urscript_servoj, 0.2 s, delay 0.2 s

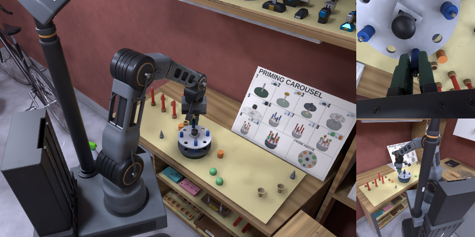R joints -36 13 116 0 52 -37, 375 230 121, 0 -1 -100, -96 29 0, 12. Torso joints 531. Base. Camera 79 -675 922, 19 74 -64, 97 -26 -2
servoj([-0.6325, 0.2270, 2.0202, -0.0056, 0.8995, -0.6404])
rq_move(221)
set_torso([0.531])
set_base([0.000, 0.000, 0.0000])

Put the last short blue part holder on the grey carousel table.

servoj([-0.6327, 0.2460, 2.0311, -0.0057, 0.8697, -0.6399])
rq_move(254)
